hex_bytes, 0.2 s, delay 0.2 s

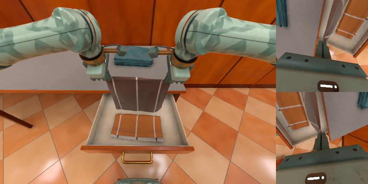R 127 255 303, -1 93 37, 1 -37 93, 3. L -132 255 318, 0 93 38, 0 38 -93, 3. Base. Head 0 48. Camera 1219, 0 74 67, 100 0 0

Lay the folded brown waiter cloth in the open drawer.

8027B1849851800800F457FE85284D7A88027FFFFF800800800800800
